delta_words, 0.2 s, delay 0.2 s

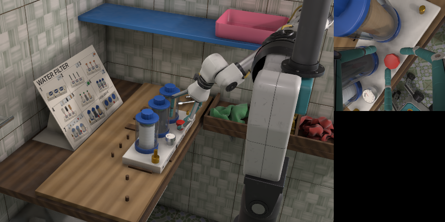R 88 835 1386, -38 90 20, 85 43 -31, 58, tips 0 -39 200, 27 18 200, -32 14 201. Base. Camera 1702, 2 50 87, 100 -5 0

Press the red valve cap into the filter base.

R right 2 down 3 near 4 tipnear 7 cw 1 tipright 14 close 10t500509500i498496499m505502499 B500500500
